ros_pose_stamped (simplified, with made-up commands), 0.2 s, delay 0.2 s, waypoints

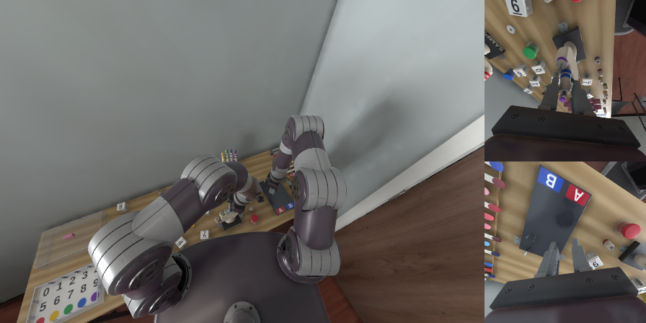R 402 -241 111, 0 0 -100, -79 62 0, 27. L 308 -5 179, 11 36 -92, -96 27 -1, 27. Base. Camera 16 -13 899, 60 -9 -79, -15 -99 0
right_pose: {position: {x: 0.4021, y: -0.2409, z: 0.1114}, orientation: {x: 0.436, y: -0.900, z: -0.002, w: 0.002}}
right_gripper: {position: 0.0270}
left_pose: {position: {x: 0.3083, y: -0.0045, z: 0.1792}, orientation: {x: -0.592, y: 0.782, z: 0.112, w: 0.158}}
left_gripper: {position: 0.0266}
base: {forward: 0.0000, left: 0.0000, turn_left: 0.000}

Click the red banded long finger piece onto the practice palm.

right_pose: {position: {x: 0.4022, y: -0.2411, z: 0.1110}, orientation: {x: 0.434, y: -0.901, z: -0.001, w: 0.002}}
left_pose: {position: {x: 0.3184, y: -0.0016, z: 0.2747}, orientation: {x: -0.592, y: 0.782, z: 0.114, w: 0.159}}
base: {forward: 0.0003, left: 0.0001, turn_left: -0.001}
